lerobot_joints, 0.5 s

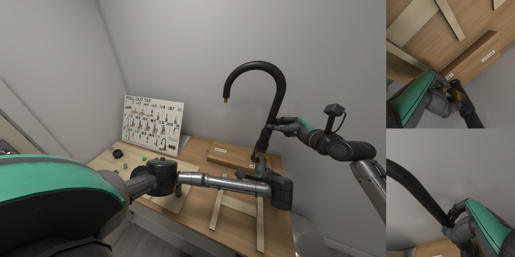R joints 43 19 -31 92 46 -44 65, 629 23 1034, 15 90 -40, 99 -16 1, 19, tips 23 31 123, 23 66 125, 6 64 125, -10 43 56, -22 42 51. L joints 52 15 -75 95 -4 -90 -101, 560 23 901, 98 18 0, 1 -8 100, 20, tips 22 -23 124, 14 -70 125, 6 -45 63, -10 -43 56, -22 -42 51. Torso joints 271. Base. Head 32 31. Camera 118 48 1340, 67 46 -59, 53 -84 -5
{"right_j1.pos": 43.1, "right_j2.pos": 18.5, "right_j3.pos": -31.4, "right_j4.pos": 92.1, "right_j5.pos": 46.1, "right_j6.pos": -43.5, "right_j7.pos": 64.8, "right_grip.pos": 20, "right_thumb_x.pos": 22.6, "right_thumb_y.pos": 30.9, "right_thumb_z.pos": 123.3, "right_index_x.pos": 22.9, "right_index_y.pos": 65.6, "right_index_z.pos": 125.4, "right_middle_x.pos": 5.9, "right_middle_y.pos": 63.8, "right_middle_z.pos": 124.7, "right_ring_x.pos": -9.9, "right_ring_y.pos": 43.1, "right_ring_z.pos": 56.2, "right_little_x.pos": -21.8, "right_little_y.pos": 41.9, "right_little_z.pos": 50.6, "left_j1.pos": 52.2, "left_j2.pos": 15.3, "left_j3.pos": -74.8, "left_j4.pos": 95.2, "left_j5.pos": -4.4, "left_j6.pos": -89.9, "left_j7.pos": -101.5, "left_grip.pos": 21, "left_thumb_x.pos": 22.1, "left_thumb_y.pos": -22.7, "left_thumb_z.pos": 124.1, "left_index_x.pos": 14.3, "left_index_y.pos": -70.4, "left_index_z.pos": 124.9, "left_middle_x.pos": 6.4, "left_middle_y.pos": -44.5, "left_middle_z.pos": 62.9, "left_ring_x.pos": -10.4, "left_ring_y.pos": -42.7, "left_ring_z.pos": 56.0, "left_little_x.pos": -22.1, "left_little_y.pos": -41.8, "left_little_z.pos": 50.9, "t1.pos": 270.5, "forward.pos": 0.0, "left.pos": 0.0, "turn_left.pos": 0.0, "pan.pos": 32.4, "tilt.pos": 31.3}

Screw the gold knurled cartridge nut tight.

{"right_j1.pos": 43.3, "right_j2.pos": 18.2, "right_j3.pos": -31.4, "right_j4.pos": 91.8, "right_j5.pos": 46.0, "right_j6.pos": -43.8, "right_j7.pos": 65.1, "right_grip.pos": 4, "right_thumb_x.pos": 27.5, "right_thumb_y.pos": 66.8, "right_thumb_z.pos": 105.3, "right_index_x.pos": 20.4, "right_index_y.pos": 47.4, "right_index_z.pos": 119.1, "right_middle_x.pos": 5.7, "right_middle_y.pos": 47.5, "right_middle_z.pos": 117.4, "right_ring_x.pos": -10.0, "right_ring_y.pos": 42.9, "right_ring_z.pos": 56.0, "right_little_x.pos": -21.4, "right_little_y.pos": 41.9, "right_little_z.pos": 50.5, "left_j1.pos": 52.0, "left_j2.pos": 15.6, "left_j3.pos": -74.8, "left_j4.pos": 96.1, "left_j5.pos": -4.5, "left_j6.pos": -90.5, "left_j7.pos": -101.4, "left_grip.pos": 25, "left_thumb_x.pos": 22.1, "left_thumb_y.pos": -20.6, "left_thumb_z.pos": 124.1, "left_index_x.pos": 14.1, "left_index_y.pos": -73.0, "left_index_z.pos": 125.3, "left_middle_x.pos": 6.4, "left_middle_y.pos": -44.6, "left_middle_z.pos": 63.0, "left_ring_x.pos": -10.6, "left_ring_y.pos": -42.9, "left_ring_z.pos": 56.0, "left_little_x.pos": -21.5, "left_little_y.pos": -41.1, "left_little_z.pos": 51.1, "t1.pos": 270.5, "forward.pos": 0.1, "left.pos": -0.1, "turn_left.pos": 0.0, "pan.pos": 32.4, "tilt.pos": 31.3}
